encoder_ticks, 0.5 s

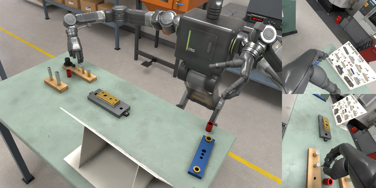R joints 47 83 -45 61 121 -85 -84, 373 -592 119, 0 0 -100, 52 85 0, 14, tips 15 30 125, 24 59 125, 6 60 126, -10 41 57, -22 41 52. L joints 69 59 -25 138 69 -103 144, 404 213 370, 57 -68 -47, -55 -73 40, 96, tips 15 12 123, 21 -106 124, 4 -106 125, -13 -107 122, -28 -104 102. Torso joints 344. Base. Camera 1087 369 816, -63 -45 -63, -61 79 5
2588,2992,1539,2745,3426,1080,1090,14,15,30,125,24,59,125,6,60,126,-10,41,57,-22,41,52,2833,2717,1766,3620,2829,873,3690,96,15,12,123,21,-106,124,4,-106,125,-13,-107,122,-28,-104,102,344,0,0,2048

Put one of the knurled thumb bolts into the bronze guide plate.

2707,2910,1477,2729,3369,941,966,0,15,44,121,23,53,123,6,52,123,-10,43,55,-21,41,51,2834,2717,1766,3619,2830,872,3690,96,15,12,123,21,-106,124,4,-106,125,-13,-107,122,-28,-104,102,344,0,0,2048
